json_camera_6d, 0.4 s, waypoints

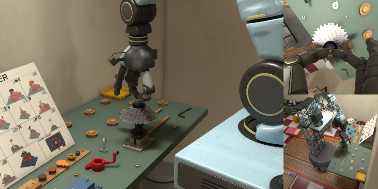R -10 11 1221, 0 93 36, -49 -32 81, 9, tips 0 -18 158, 30 97 176, 0 14 161, -30 95 176. Camera 618, 0 -93 -36
{"arm": {"position": [-0.010, 0.011, 1.221], "rotation": [-0.873, 0.179, -0.453, -0.487, -0.315, 0.814], "gripper": 0.009, "thumb": [0.000, -0.018, 0.158], "index": [0.030, 0.097, 0.176], "middle": [0.000, 0.014, 0.161], "ring": [-0.030, 0.095, 0.176]}}

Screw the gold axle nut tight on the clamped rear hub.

{"arm": {"position": [-0.010, 0.012, 1.221], "rotation": [-0.992, -0.045, 0.117, 0.125, -0.365, 0.922], "gripper": 0.000, "thumb": [0.000, -0.006, 0.150], "index": [0.030, 0.097, 0.176], "middle": [0.000, -0.007, 0.148], "ring": [-0.030, 0.096, 0.176]}}
